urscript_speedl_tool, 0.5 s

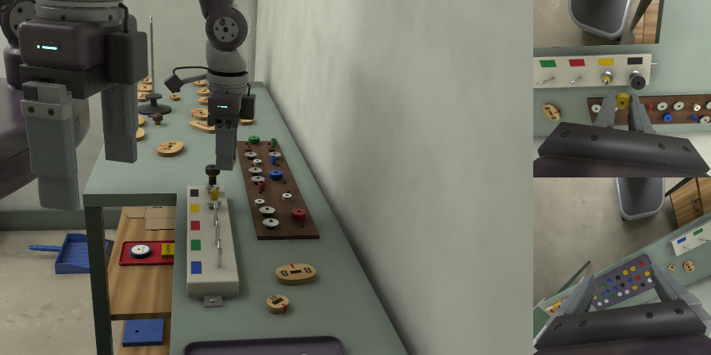R -136 178 422, 0 100 0, 20 0 98, 94. L -52 339 872, 0 100 1, 8 -1 100, 25. Base. Camera 442, 2 39 92, 100 -5 0

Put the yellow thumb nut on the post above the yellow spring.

speedl(in_tool([0.000, 0.000, 0.000, 0.00, 0.00, 0.00]), a=5) # right
rq_move(0) # right
speedl(in_tool([0.025, -0.055, 0.022, -0.01, 0.01, -0.36]), a=5) # left
rq_move(201) # left
set_base([0.000, 0.000, 0.000])
